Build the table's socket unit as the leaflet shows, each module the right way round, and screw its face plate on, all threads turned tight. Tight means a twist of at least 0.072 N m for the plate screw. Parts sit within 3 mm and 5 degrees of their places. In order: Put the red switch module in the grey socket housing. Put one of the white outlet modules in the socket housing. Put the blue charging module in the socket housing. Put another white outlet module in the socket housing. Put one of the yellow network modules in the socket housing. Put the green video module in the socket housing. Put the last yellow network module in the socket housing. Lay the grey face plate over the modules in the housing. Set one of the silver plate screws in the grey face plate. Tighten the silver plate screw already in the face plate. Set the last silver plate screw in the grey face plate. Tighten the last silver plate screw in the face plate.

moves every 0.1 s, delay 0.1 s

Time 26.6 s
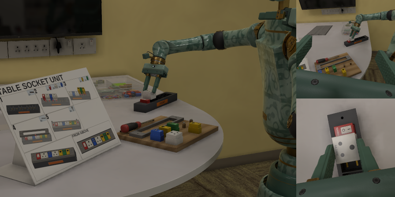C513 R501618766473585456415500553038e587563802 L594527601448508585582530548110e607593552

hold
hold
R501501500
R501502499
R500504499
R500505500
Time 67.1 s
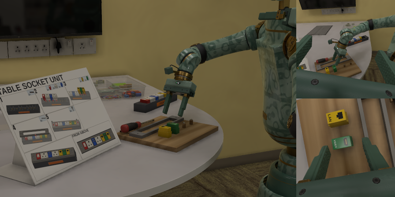C513 R522617663471586459418500557056e555573756 L594528601448508585582530548110e607594553

hold
hold
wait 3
R500500501
hold
hold
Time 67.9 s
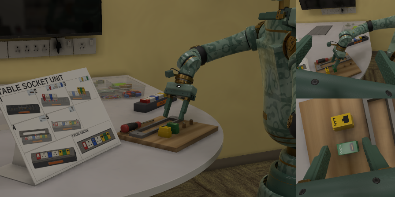C513 R523619660471586458418500557056e554575753 L594528601448508585582530548110e607594553

R501505500
R501510500500501500500
R501513500
R501513500
R500512500
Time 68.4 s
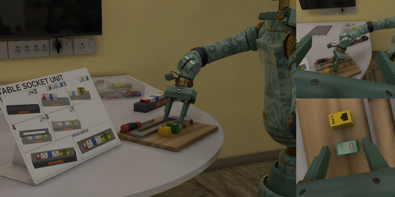C513 R523623660471586459418500558056e555577753 L594528601448508585582530548110e607594553

R500509500
R500505500
hold
R501500500
R501500500499500500460
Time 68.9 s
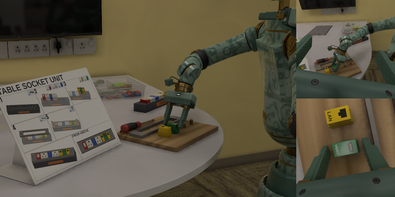C513 R522627660471586459418500558056e556579753 L594528601448508585582530548110e607594553

R501499500500500500460
R500499500500500500490
R500499500500500500490
R500500500500500500490
hold
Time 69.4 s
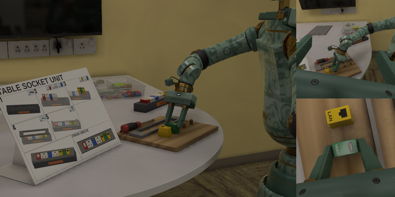C513 R522627660471586458418500558044e556579753 L594528601448508585582530548110e607594553

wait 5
R501499501500500500510
R501499501500500500507
hold
R500500500
R500499500
R500496500
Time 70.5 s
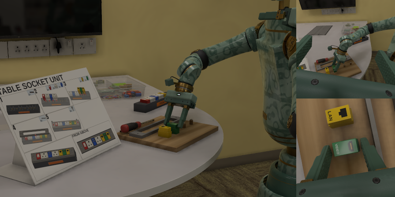C513 R523627660471586458418500558051e556579753 L594528601448508585582530548110e607594553

R500495500500500501460
R500497500500500501460
R500500500500500500490
R500500500500500500490
R500500500500500500490
